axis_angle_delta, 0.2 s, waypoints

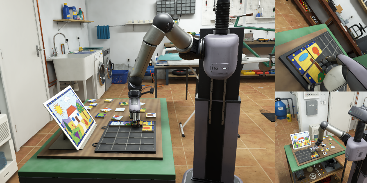R 388 -354 833, -7 -4 -100, 96 27 -8, 46, tips 13 10 105, 20 69 105, 5 69 105, -9 36 47. Base. Camera 1337 -6 1266, -91 -32 -27, -33 94 -4

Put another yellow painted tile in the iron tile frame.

position: 0.0 0.0 0.0; gripper: 5.6; thumb: 0.0 -0.7 0.0; index: 0.0 0.6 0.0; middle: 0.0 0.6 0.0; ring: 0.0 0.0 0.1
base: 0.0 0.0 0.1
